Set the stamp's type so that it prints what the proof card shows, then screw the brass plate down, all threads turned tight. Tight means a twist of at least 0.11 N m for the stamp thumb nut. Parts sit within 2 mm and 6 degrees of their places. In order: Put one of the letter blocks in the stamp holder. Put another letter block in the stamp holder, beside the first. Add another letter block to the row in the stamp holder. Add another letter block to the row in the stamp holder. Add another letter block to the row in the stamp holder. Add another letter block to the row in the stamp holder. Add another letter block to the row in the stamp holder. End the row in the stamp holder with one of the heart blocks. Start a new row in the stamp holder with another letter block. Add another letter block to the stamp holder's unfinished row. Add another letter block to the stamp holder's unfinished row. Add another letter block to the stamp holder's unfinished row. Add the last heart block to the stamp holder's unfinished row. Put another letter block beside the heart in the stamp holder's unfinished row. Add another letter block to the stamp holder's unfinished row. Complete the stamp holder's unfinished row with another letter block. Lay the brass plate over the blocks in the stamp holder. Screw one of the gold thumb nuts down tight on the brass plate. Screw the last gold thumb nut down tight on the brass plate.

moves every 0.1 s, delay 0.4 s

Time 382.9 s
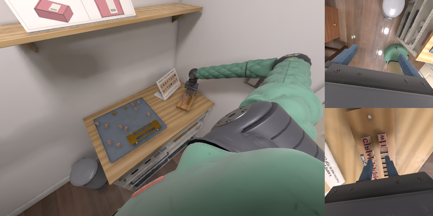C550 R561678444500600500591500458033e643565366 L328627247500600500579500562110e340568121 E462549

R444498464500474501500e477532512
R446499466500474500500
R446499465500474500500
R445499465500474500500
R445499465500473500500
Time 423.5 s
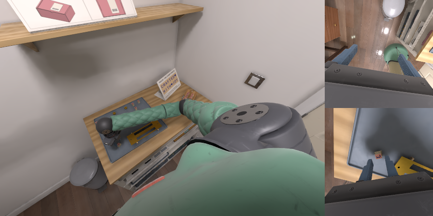C550 R426682332500600500530500595033e543640375 L329627247500600500579500562110e341567121 E462549

R500513499
R500516499500500500495
R501514500
R502510500
R502505500
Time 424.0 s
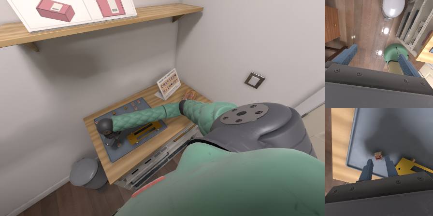C550 R426685332500600500530500596033e544641375 L329627247500600500579500562110e341567121 E462549

hold
R501499500
R501499500500500501481
hold
hold
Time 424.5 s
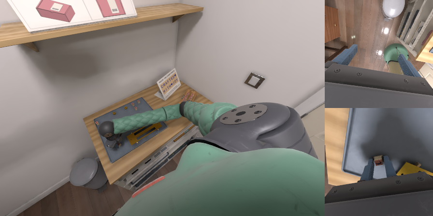C550 R425691332501600500530500595028e544643373 L329627247500600500579500562110e341567121 E462549

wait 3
R501495500
R501489500
R502479500
R504470501
R510469505500501500500
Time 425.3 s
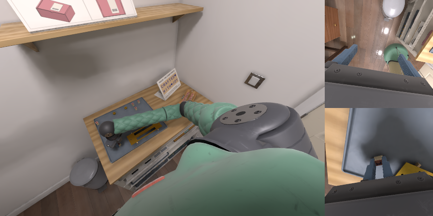C550 R425691332500600500530500595018e545643373 L329627247500600500579500562110e341567121 E462549

R517474512500503499500
R528484520500505500500e525487511
R538493528500507500500
R547499533500511500500
R550499535500514500500
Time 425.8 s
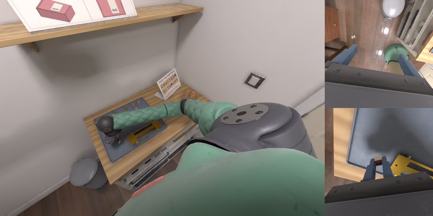C550 R428678333500600500531500595018e545640376 L329627247500600500579500562110e342567121 E462549

R549499536500516500500
R551499538500519500500
R551500537500521500500e555477498
R551500536500522500500e553474497
R550499536500522500500e549474495
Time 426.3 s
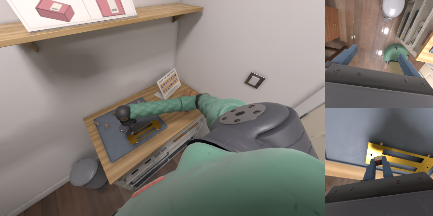C550 R450675349500600500548500588018e569632379 L329627247500600500579500562110e341567121 E462549

R550499536500523499500e547472494
R550499537500523499500
R550499537500523500500
R550499536500522500500
R550499536501522500500
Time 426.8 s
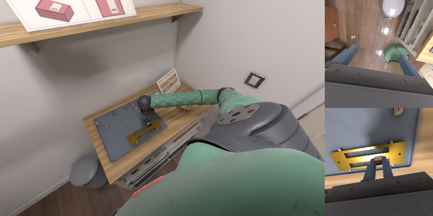C550 R477676369500600500579500561018e600619377 L329627247500600500579500562110e341567121 E462549

R550499536501523500500
R550499536500523500500
R550499536500523500500
R550499536500522500500
R550499536500521500500
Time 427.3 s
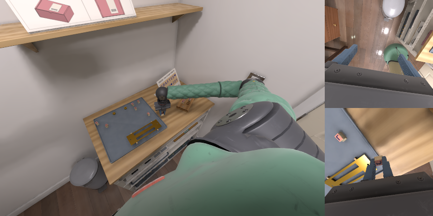C550 R504676389500600500598500522018e624599372 L328627247500600500579500562110e340568121 E462549

R550499537501521500500
R551499536501519500500
R550498536500517500500
R549498535500514500500
R544499532500510500500
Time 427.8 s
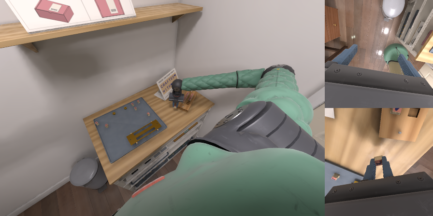C550 R530676409500600500598500480018e639577367 L328627247500600500579500562110e340568121 E462549

R536502525501507500500
R528503519501505500500
R517505511
R508505505500501500500
R503504501
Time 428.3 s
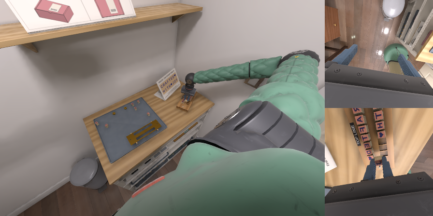C550 R556676428500600500589500455018e645560364 L328627247500600500579500562110e340568121 E462549

hold
hold
R500499498
hold
hold
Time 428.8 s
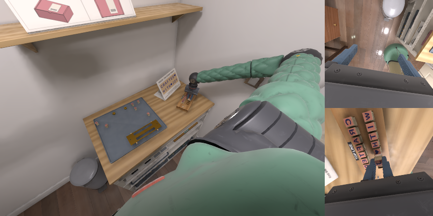C550 R562679433500600500587500451018e646559363 L328627247500600500579500562110e340568121 E462549

R500498499
hold
R499498498
hold
R499498498
hold
R500498499
hold
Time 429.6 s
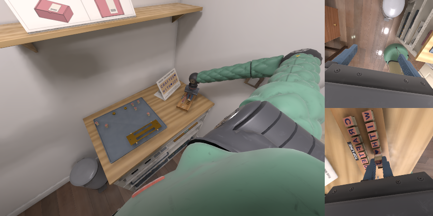C550 R562680432500600500587500451018e646559363 L328627247500600500579500562110e340568121 E462549

R500500499
R500503499
R500506500
R501507500
R501507499
R500506498
